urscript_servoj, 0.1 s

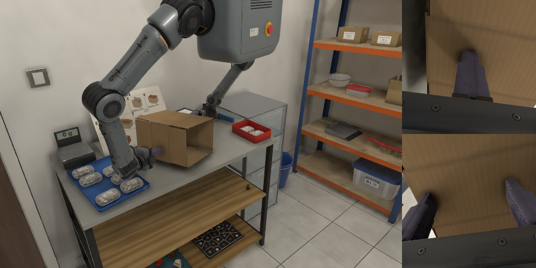R joints 36 29 -96 52 -18 73 -74, 335 -72 113, -22 98 0, 0 0 -100, 94. L joints 20 54 -97 74 26 57 -51, 274 207 107, 21 -97 -13, 3 -13 99, 0. Torso joints 668. Base. Camera -598 872 714, 61 -66 -44, -75 -66 -3
servoj([0.6302, 0.5041, -1.6748, 0.9064, -0.3152, 1.2796, -1.2916]) # right
rq_move(0) # right
servoj([0.3545, 0.9397, -1.6882, 1.2919, 0.4529, 0.9880, -0.8837]) # left
rq_move(255) # left
set_torso([0.668])
set_base([0.000, 0.000, 0.0000])

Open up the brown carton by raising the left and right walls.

servoj([0.6304, 0.5043, -1.6667, 0.9194, -0.3242, 1.2651, -1.2772]) # right
servoj([0.2692, 0.8750, -1.5777, 1.1986, 0.5184, 1.1313, -0.8149]) # left
rq_move(254) # left
set_base([0.000, 0.000, 0.0001])
